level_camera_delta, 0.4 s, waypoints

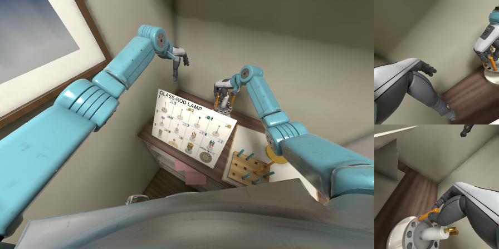R 176 492 530, -2 100 2, -66 -2 76, 1, tips 16 35 124, 16 57 126, 7 45 63. L -29 346 557, 10 99 12, -47 15 -87, 96, tips 15 12 123, 21 -106 124, 4 -106 125. Base. Camera 701, 0 82 57, 100 0 0

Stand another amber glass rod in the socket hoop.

R500507500500500500499t501507498i501493498m500500501 L500500500
